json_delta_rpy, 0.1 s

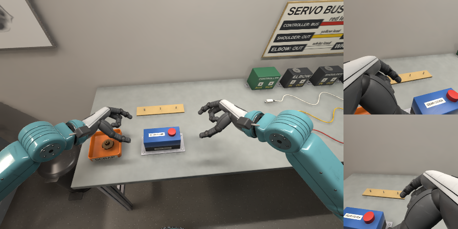R 439 -127 918, 10 70 -71, 99 -13 0, 47, tips 15 4 124, 15 89 125, 6 44 74. L 462 109 888, 1 -72 -69, -100 -1 0, 50, tips 15 -2 124, 15 -91 126, 6 -43 74. Base. Camera 151 -7 1334, 62 -5 -79, -9 -100 0

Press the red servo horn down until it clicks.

{}
